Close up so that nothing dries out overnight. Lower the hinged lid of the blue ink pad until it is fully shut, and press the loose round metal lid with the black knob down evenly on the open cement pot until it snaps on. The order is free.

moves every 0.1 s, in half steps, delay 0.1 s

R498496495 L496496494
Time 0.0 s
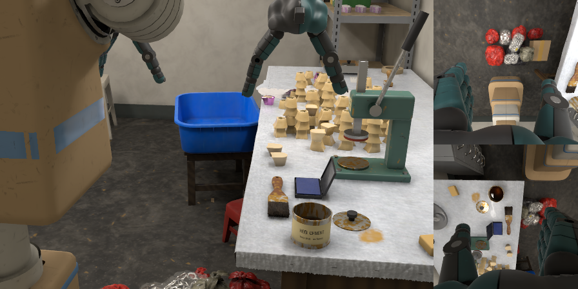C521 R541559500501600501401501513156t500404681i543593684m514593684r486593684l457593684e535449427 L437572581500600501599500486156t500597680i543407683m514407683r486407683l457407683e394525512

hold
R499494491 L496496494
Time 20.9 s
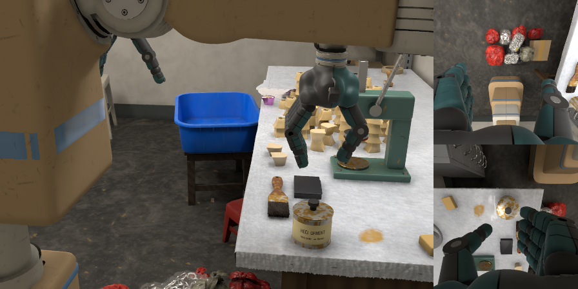C521 R556593487499600501401499514059t500456680i543541684m514541684r486541684l457541684e562515404 L437572581500600500599500486156t500597680i543407683m514407683r486407683l457407683e394525512

hold
hold
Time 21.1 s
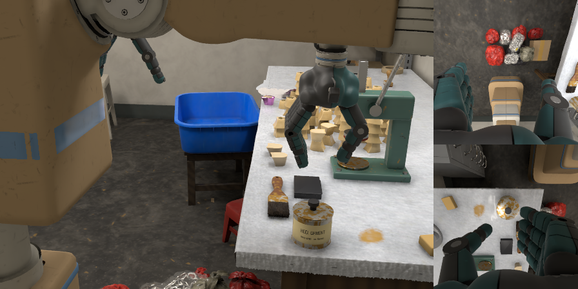C521 R556593487499600501401499514059t500456680i543541684m514541684r486541684l457541684e562515404 L437572581500600500599500486156t500597680i543407683m514407683r486407683l457407683e394525512

hold
hold
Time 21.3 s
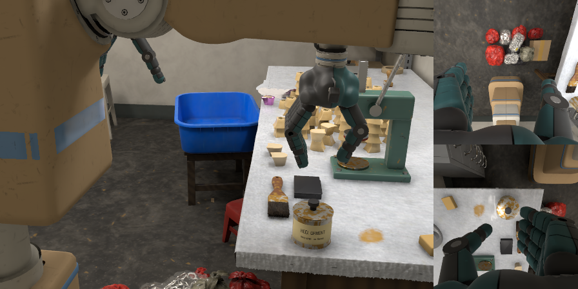C521 R556593487499600501401499514059t500456680i543541684m514541684r486541684l457541684e562515404 L437572581500600500599500486156t500597680i543407683m514407683r486407683l457407683e394525512

done
